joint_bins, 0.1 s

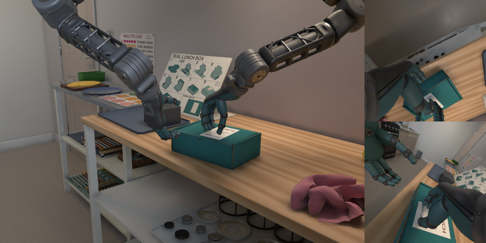R joints -23 42 -99 105 -71 -54 85, -131 -48 959, -5 7 -100, 70 71 2, 34, tips 15 23 125, 21 71 125, 4 72 125, -12 72 121. L joints -36 35 -98 89 -84 -68 -81, -175 68 1001, 77 -57 -29, 24 -17 96, 70, tips 15 -4 124, 21 -89 126, 4 -89 125, -13 -89 122. Torso joints 745. Base. Camera -1119 -41 1250, 96 9 -27, 9 -100 0

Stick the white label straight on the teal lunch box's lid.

123 135 126 136 123 121 129 173 128 128 128 128 128 128 128 128 128 128 128 128 128 128 128 128 128 128 128 187 128 128 128 128 128 128 128 128 128 128 128 128 128 128 128 128
